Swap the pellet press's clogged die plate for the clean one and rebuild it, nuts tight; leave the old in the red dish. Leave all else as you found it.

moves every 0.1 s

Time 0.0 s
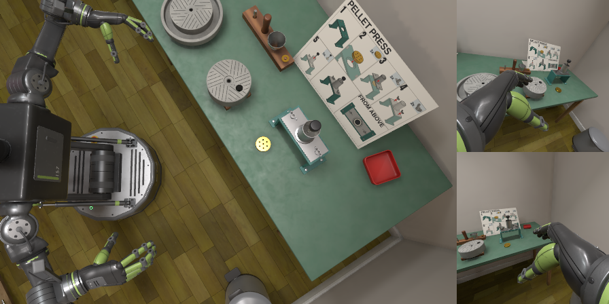C581 R434703222539565566591462485096t515488623i521606624m504606625r487607622l472604602e374745156 L425709356548555432415509448096t515512623i521394624m504394625r487393622l472396602e351745413

hold
R500498500 L500498500
R500493500e500493500 L500493500e500493500
R500486500e500487500 L500486500e500487500
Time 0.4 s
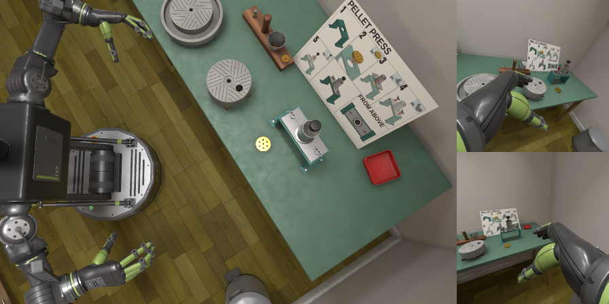C581 R433701222539565566591462485096t515488623i521606624m504606625r487607622l472604602e374744156 L425708356548555432415509448096t515512623i521394624m504394625r487393622l472396602e351744413

R500481500e500481500 L500481500e500481500
R501477500e502478500 L501477499e498475501
R501475499e502476500 L501475499e498473501
R500477499e500478500 L500477500e500478500
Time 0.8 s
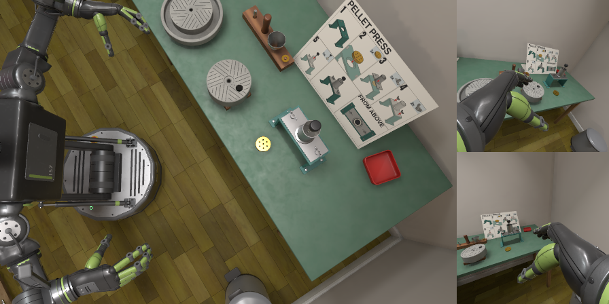C581 R434690222539565566591461485096t515488623i521606624m504606625r487607622l472604602e374734156 L426697356548556432415509448096t515512623i521394624m504394625r487393622l472396602e350733414

R500479500e500479500 L500478500e501480500
R500480500e500481500 L500480500e500481500
R500480500e500481500 L500480500e500481500
R500480500e500480500 L500480500e500481500
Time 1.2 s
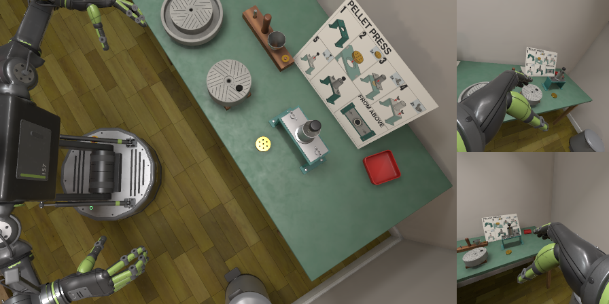C581 R434681222539565566591462485096t515488623i521606624m504606625r487607622l472604602e374725156 L426688356548556432415509448096t515512623i521394624m504394625r487393622l472396602e350724414

R500480500e500480500 L500480500e500480500
R500480500e500481500 L500480500e500480500
R500481500e500481500 L500480500e500482500
R500482500e499483500 L500482500e501484499
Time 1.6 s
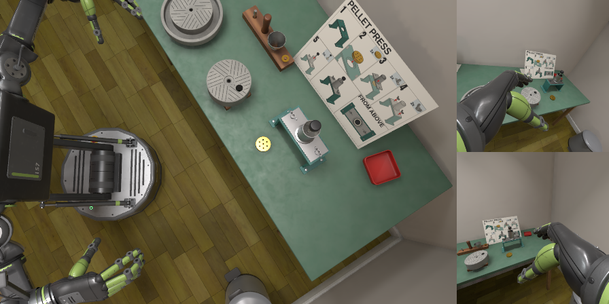C581 R434673222538565566591462485096t515488623i521606624m504606625r487607622l472604602e374716156 L426679356548555432415509448096t515512623i521394624m504394625r487393622l472396602e350715414

R500479500e500480500 L500479500e500480500
R499479500e500480500 L500479500e500480500
R499483499e498483500 L499482500e502485499
R500488500e497488500 L499488499e503492498
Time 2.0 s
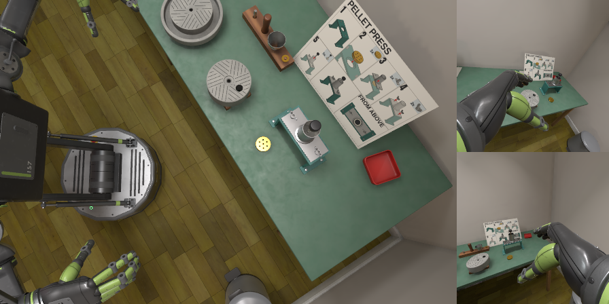C581 R434665222539565566591462485096t515488623i521606624m504606625r487607622l472604602e374708156 L426671356548555432415509448096t515512623i521394624m504394625r487393622l472396602e350708414

R500494500
hold
hold
hold
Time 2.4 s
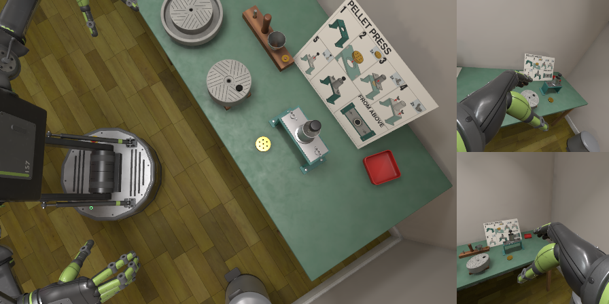C581 R434665222538565566591462485096t515488623i521606624m504606625r487607622l472604602e374707156 L426671356548555432415509448096t515512623i521394624m504394625r487393622l472396602e351707413

hold
hold
L500499499499500500500
L499498496497501501500
L499498492494503501500
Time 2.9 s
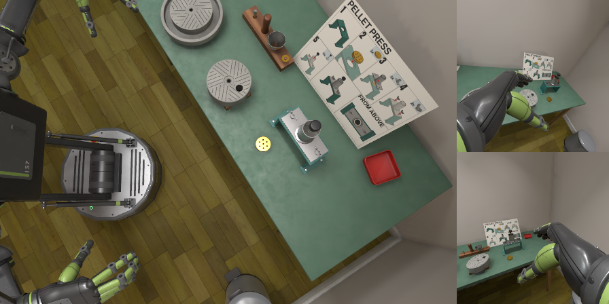C581 R434664222538565566591462485096t515488623i521606624m504606625r487607622l472604602e374707156 L426671355547554430415508448096t515512623i521394624m504394625r487393622l472396602e351707413

L498497487491505502500
L497496483487506504500
L496494480483507505500
L495492477480508506500
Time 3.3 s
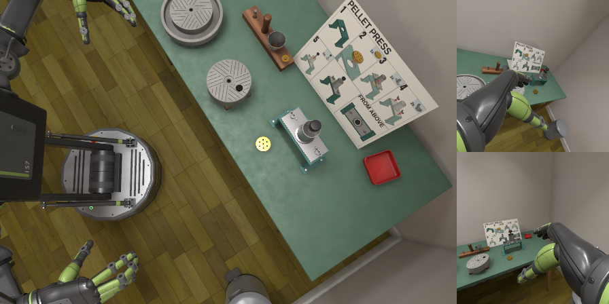C581 R434664222539565566591462485096t515488623i521606624m504606625r487607622l472604602e374707156 L424669347536539415410491458096t515512623i521394624m504394625r487393622l472396602e352708413

L494489474476509509500e502500500
L492487473473510511500e501499500
L490484473470511514500e504502499
L489480474467513517500e507503498
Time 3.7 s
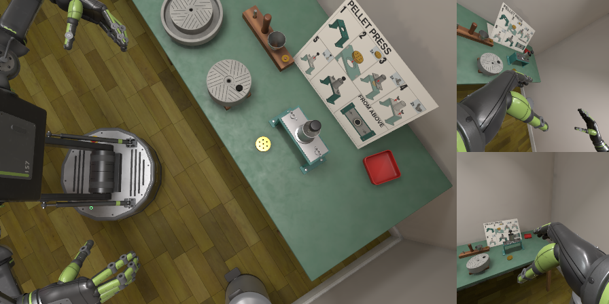C581 R434664222539565566591462485096t515488623i521606624m504606625r487607622l472604602e374707156 L419661334517504402410460483096t515512623i521394624m504394625r487393622l472396602e354708413

L488476476464514521500e507503498
L488473480462514525500e508503497
L490470485461515529500e509503497
L494468490460516533500e510503497
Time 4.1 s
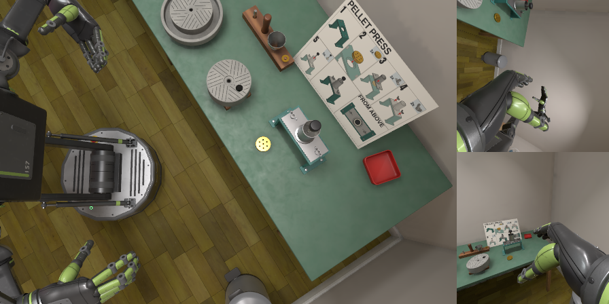C581 R434664222539565566591462485096t515488623i521606624m504606625r487607622l472604602e374707156 L414647326505452412435432533096t515512623i521394624m504394625r487393622l472396602e357709412

L498467495459517537500e510504497
L504468501458519541500e509502497
L511471506458520544500e509502497
L518475510459521547500e511502496
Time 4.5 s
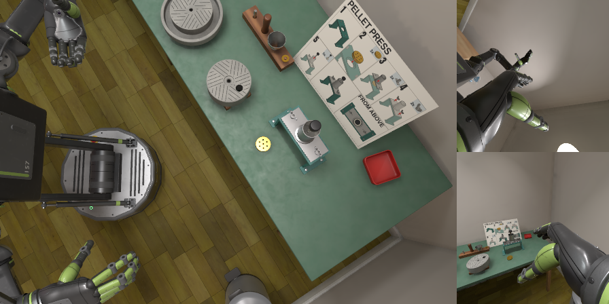C581 R434664222539565566591462485096t515488623i521606624m504606625r487607622l472604602e373706155 L419632329530418452496448585096t515512623i521394624m504394625r487393622l472396602e361709411

L525479512458523550500e512502496
L532485513457525553500e513500496
L539494512456525555500e514499495
L544502508456524556500
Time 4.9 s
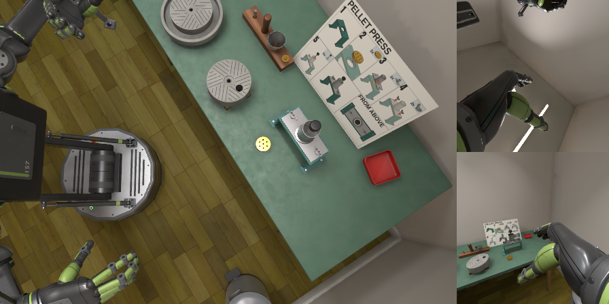C581 R434664222538565566591462485096t515488623i521606624m504606625r487607622l472604602e373706155 L436629335580444479542529586096t515512623i521394624m504394625r487393622l472396602e367709409

L546509503458522555500
L543516497461519552500
L538522492464515549500e520493492
L532526488467512546500e519491492
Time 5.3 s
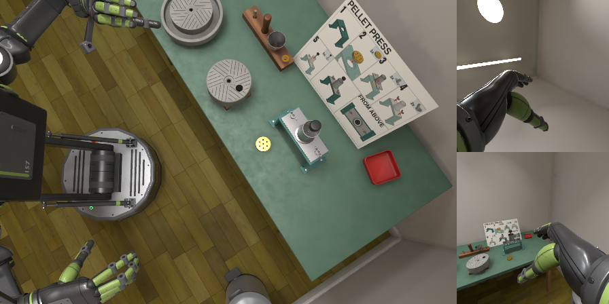C581 R434665222539565566591462485096t515488623i521606624m504606625r487607622l472604602e373706155 L456639333595503470509591540096t515512623i521394624m504394625r487393622l472396602e375706406

L526528485471508544500e518488493
L520530483474505542500e518485492
L514531482478501540500e517482492
L509532483481498538500e515482493
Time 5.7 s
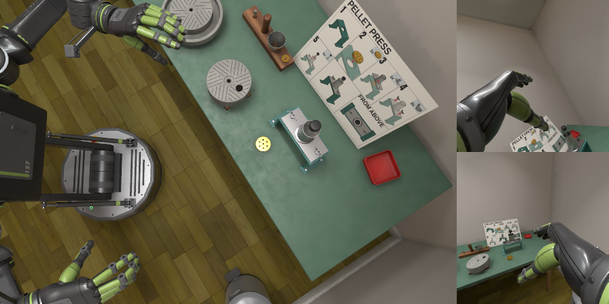C581 R434664222538565566591462485096t515488623i521606624m504606625r487607622l472604602e373706155 L463653326580541457458590508096t515512623i521394624m504394625r487393622l472396602e383700402

L503533485483496536500e513481493
L499533489486493534500e512481493
L495532492489491532500e512480493
L492530494492489529500e510481492
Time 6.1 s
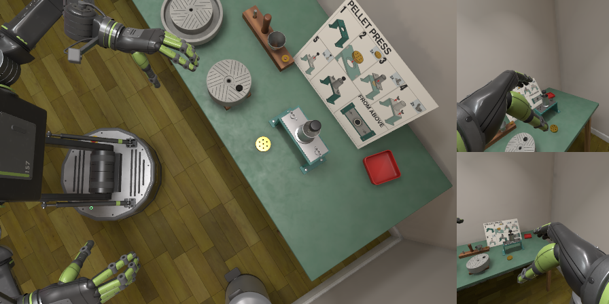C581 R434665222538565566591462485096t515488623i521606624m504606625r487607622l472604602e373706155 L463669320555567451419556485096t515512623i521394624m504394625r487393622l472396602e388691399

L490527498494488526500e508481493
Re503502502 L488525501496487523500e506482494
L486522503498487521500e506482493
L486518505499487518500e505485494
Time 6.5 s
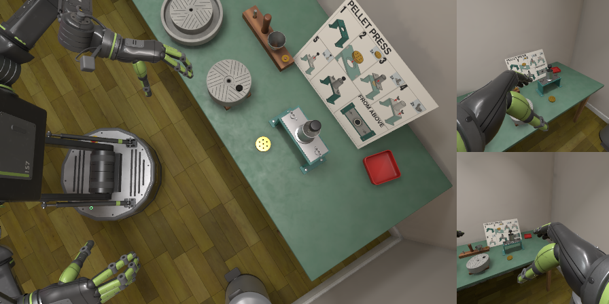C581 R434665222538565566591462485096t515488623i521606624m504606625r487607622l472604602e374707156 L458682320537581455409522465096t515512623i521394624m504394625r487393622l472396602e391684397

L486514507500487515500e504486494
L487512507501489513500e503487495
L488509507502490511500e503488495
L490507507502491508500e502490496
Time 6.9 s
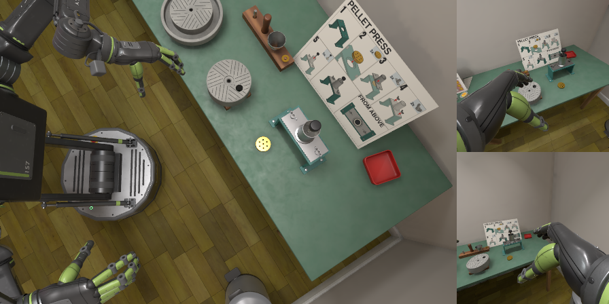C581 R434664222538565566591462485096t515488623i521606624m504606625r487607622l472604602e374707156 L451688324527589462415504447096t515512623i521394624m504394625r487393622l472396602e392678395

L492505506502493506500e501492497
L494503505501495504500
L495501503501497503500
hold
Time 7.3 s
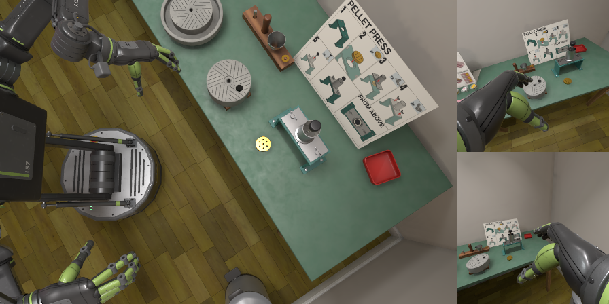C581 R434664222538565566591462485096t515488623i521606624m504606625r487607622l472604602e374707156 L449690325525591466419500442096t515512623i521394624m504394625r487393622l472396602e392676394

hold
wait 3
L498498501
hold
hold
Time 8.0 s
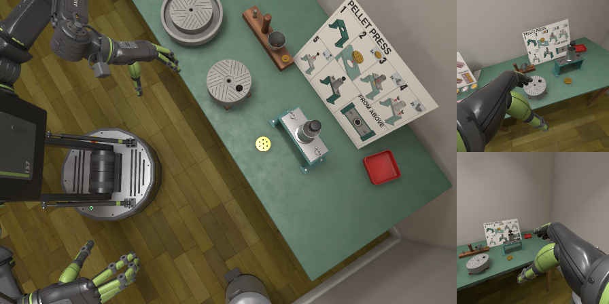C581 R434664222538565566591462485096t515488623i521606624m504606625r487607622l472604602e374707156 L449690325525591466419500442096t515512623i521394624m504394625r487393622l472396602e392676394

L499499501
hold
R498499504502499501500
R496500508504497503500e500499500
R495501512506495505500e497498498
R493501516508494507500e498497498
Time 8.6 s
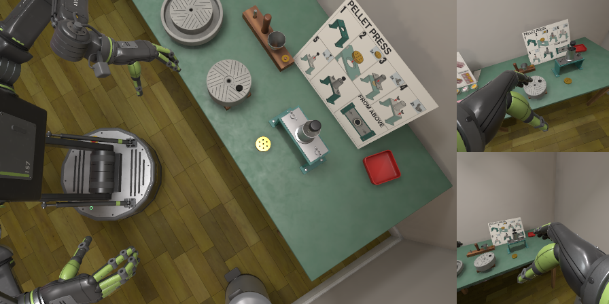C581 R433665225533563571593467486096t515488623i521606624m504606625r487607622l472604602e373706155 L449690325524591466419500442096t515512623i521394624m504394625r487393622l472396602e392676394

R491500520510493509500e499497498
R489500523513491511500e499497499
R487499525516490514500e499498499
R485498526519490517500e498496499
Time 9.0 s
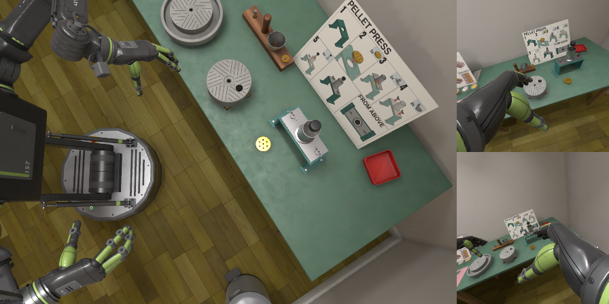C581 R428665234516554583598482493096t515488623i521606624m504606625r487607622l472604602e373705155 L449690325525591466419500442096t515512623i521394624m504394625r487393622l472396602e392676394

R483494526521489520500e497495498
R482490526523488523500e498495498
R482485525525489526500e500495499
R483480522528489530500e500497499
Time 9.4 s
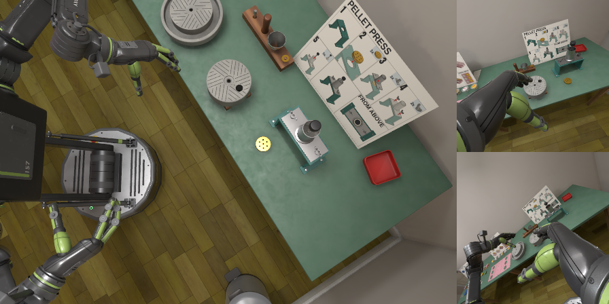C581 R420661246487525596598515509096t515488623i521606624m504606625r487607622l472604602e372702154 L449690325525591466419500442096t515512623i521394624m504394625r487393622l472396602e392676394

R485474518530488533500e500497499
R489467514532489536500e502496500
R496461508534489539500e504496501
R504458502536489542500e504495501
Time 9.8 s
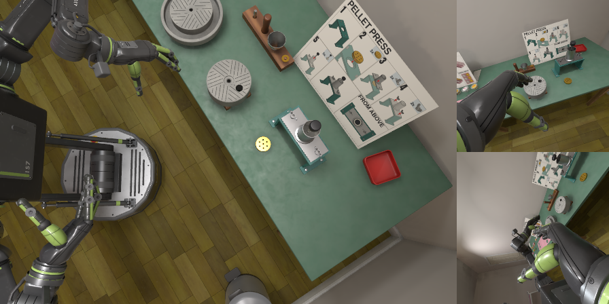C581 R414644253474460588570555546096t515488623i521606624m504606625r487607622l472604602e373701154 L449690326525591466419500442096t515512623i521394624m504394625r487393622l472396602e392676394

R513457496537489544500e506496502
R522460491537489546500e508496503
R532466487537489549500e510497504
R541475484537490550500e511496505
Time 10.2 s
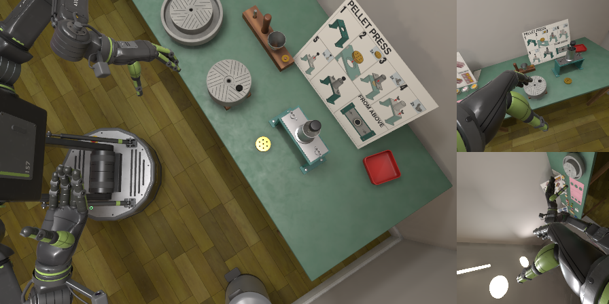C581 R423627249503416555525554580096t515488623i521606624m504606625r487607622l472604602e377698156 L449690326524591466419500442096t515512623i521394624m504394625r487393622l472396602e392676394

R549486483536490552500e511494505
R553501485535490553500
R554515488533492554500
R552529492531494554500e510492505
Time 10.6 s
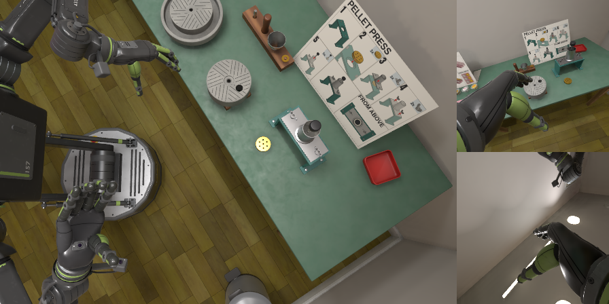C581 R452626240574434512483498598096t515488623i521606624m504606625r487607622l472604602e381695158 L449690326525591466419500442096t515512623i521394624m504394625r487393622l472396602e392676394

R546540496529496553500e510493505
R539551500527498552500e510491506
R529556502525500551500e509491505
R519561504522502550500e508491504
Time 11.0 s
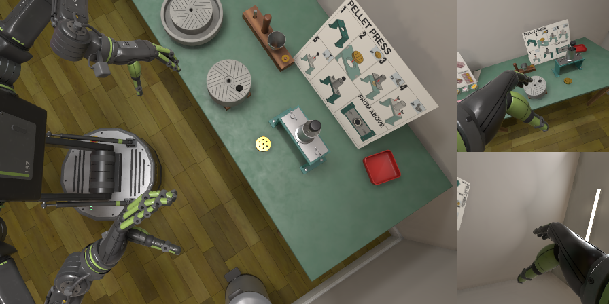C581 R470646239600496502497454589096t515488623i521606624m504606625r487607622l472604602e385692160 L449690326525591466419500442096t515512623i521394624m504394625r487393622l472396602e392676394

R509562506518504548500e507490505 Le500500500
R500559505515506544500e506489505
R492556504513508542500e506492504
R485549504510509539500e506492504
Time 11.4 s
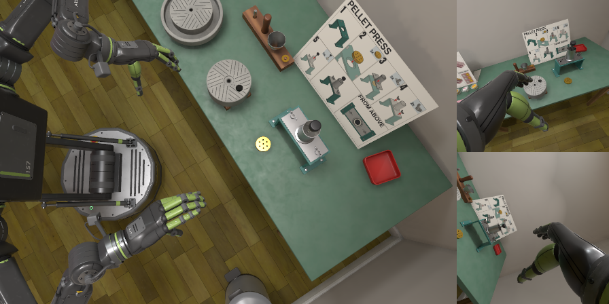C581 R471680241573568503546448571096t515488623i521606624m504606625r487607622l472604602e388688162 L449690326524591466419500442096t515512623i521394624m504394625r487393622l472396602e392675394

R480544503507508535500e505492504
R478539501505508532500e505492505
R477531500503509528500e504491504
R478526499502508525500e504493504
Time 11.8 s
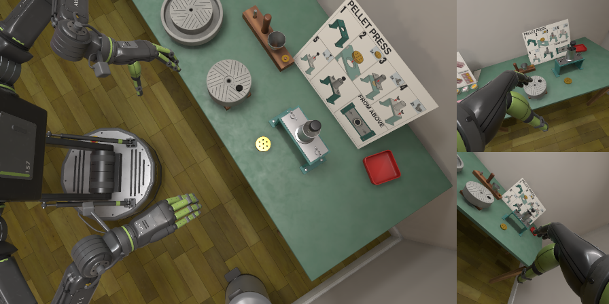C581 R462697241536593503573470561096t515488623i521606624m504606625r487607622l472604602e390684163 L449690326524591466419500442096t515512623i521394624m504394625r487393622l472396602e392676394

R480519499501506521500e503496502
R482515499500505517500e503495503
R485511499500505513500
R489506499500503508500
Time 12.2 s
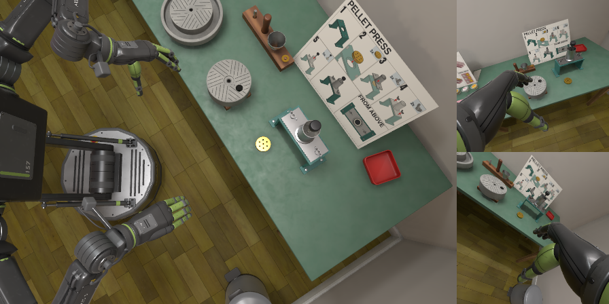C581 R452706240506600501585494552096t515488623i521606624m504606625r487607622l472604602e391682164 L449690326524591466419500442096t515512623i521394624m504394625r487393622l472396602e392676394

R493503500500502505500
hold
R499499500
hold
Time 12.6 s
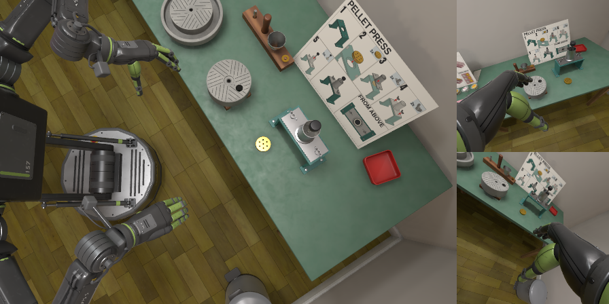C581 R451707240501600501586498551096t515488623i521606624m504606625r487607622l472604602e391682165 L449690326525591466419500442096t515512623i521394624m504394625r487393622l472396602e392676394

hold
hold
hold
R498498500
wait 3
B501499501
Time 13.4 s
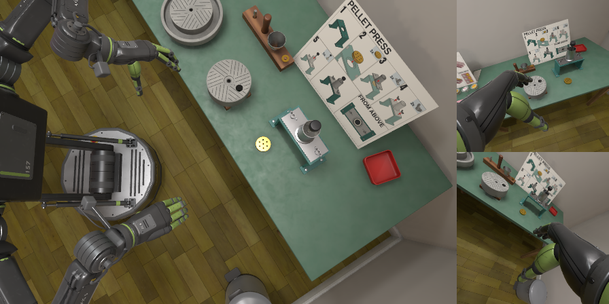C581 R450707240501600501586498551096t515488623i521606624m504606625r487607622l472604602e391682165 L449690326524591466419500442096t515512623i521394624m504394625r487393622l472396602e392676394

B505496504
B511491509
R501500499 B518485513
B525480518
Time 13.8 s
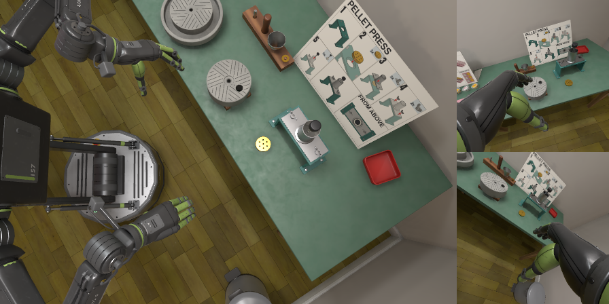C581 R455707240502600501585498553096t515488623i521606624m504606625r487607622l472604602e398682163 L452689326526591466420500440096t515512623i521394624m504394625r487393622l472396602e394676392

B530475522
B535471526
B540468530
B544465533
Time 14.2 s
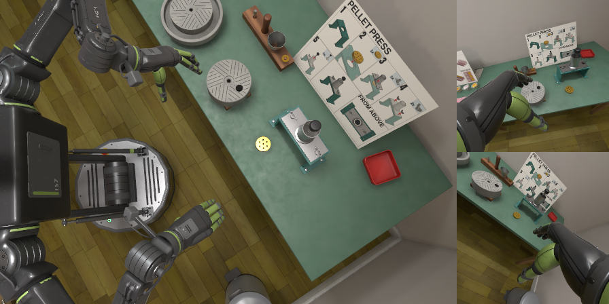C581 R477707238501600501580498561096t515488623i521606624m504606625r487607622l472604602e423682156 L466690322528591469426500433096t515512623i521394624m504394625r487393622l472396602e401676384

B548462536
B551460538
B553459540
B554458540
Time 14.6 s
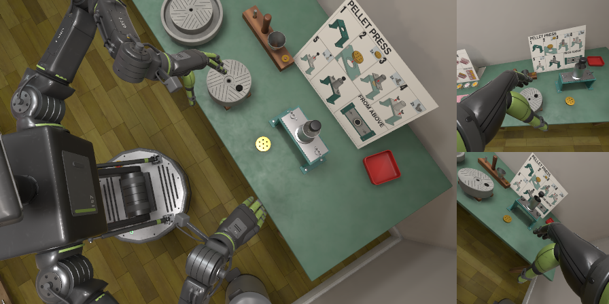C581 R502707238501600502573498568096t515488623i521606624m504606625r487607622l472604602e460682152 L482690321531591472434500425096t515512623i521394624m504394625r487393622l472396602e411676375

B554457540
B555457541
B554458541
B552459539
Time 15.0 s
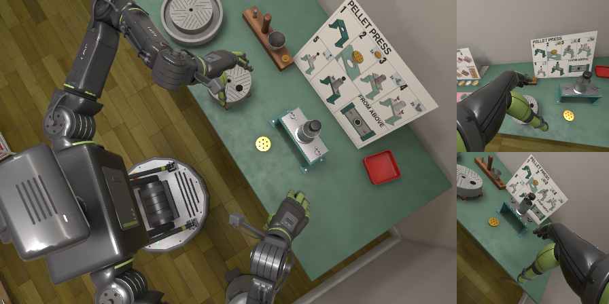C581 R534707243501600502563498578096t515488623i521606624m504606625r487607622l472604602e500682151 L503690322535591477445500417096t515512623i521394624m504394625r487393622l472396602e424676367

B549461537
B546463534
B542467531
B538470528
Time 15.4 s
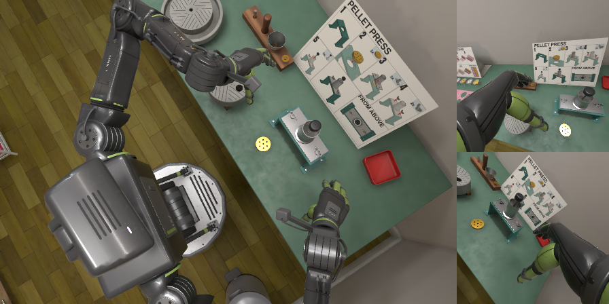C581 R557707249500600502554498584096t515488623i521606624m504606625r487607622l472604602e534682154 L518690325537591481453500412096t515512623i521394624m504394625r487393622l472396602e435676361

B532474525
B526478520
B521483516
B515488511
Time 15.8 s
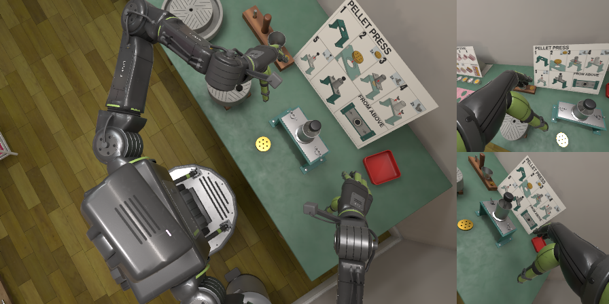C581 R570707253500600502549498587096t515488623i521606624m504606625r487607622l472604602e554682158 L526690327538591483459500409096t515512623i521394624m504394625r487393622l472396602e442676358

B508493506
hold
hold
hold
